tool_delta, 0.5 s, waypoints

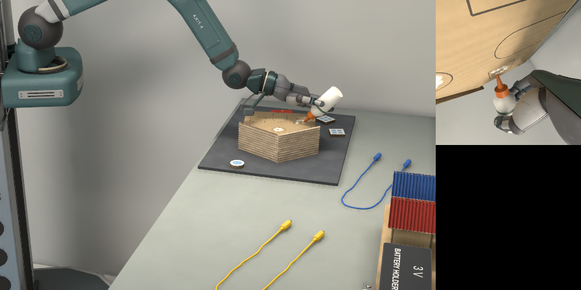R 272 628 1693, 72 -3 -70, 65 40 65, 30, tips 15 24 124, 21 67 125, 4 70 125. Base. Camera 762, 0 40 92, 100 -1 0

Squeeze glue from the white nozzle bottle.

R493489484500500500485t500511498i499494498m500495498 B500500500
